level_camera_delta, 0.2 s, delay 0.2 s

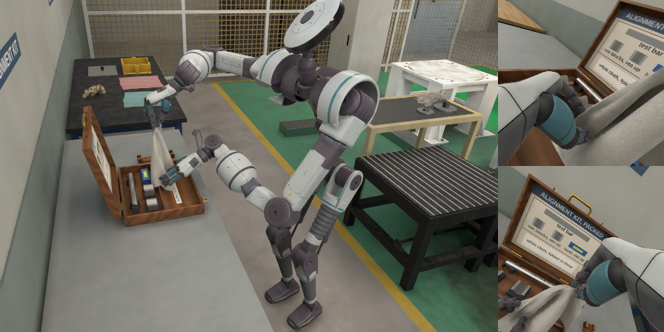R -371 665 1516, -16 99 -5, -93 -17 -33, 0, tips 22 48 153, 31 64 155, 5 58 153. L -327 884 1443, -81 57 10, 12 0 99, 28, tips 21 -34 153, 30 -82 155, 5 -83 154. Base. Camera 950, 2 49 87, 100 -4 0

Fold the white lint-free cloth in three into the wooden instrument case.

R500500500t505536483i496472487m501492495 L498500500500500500488t500494500i500507500m500506500 B500500500
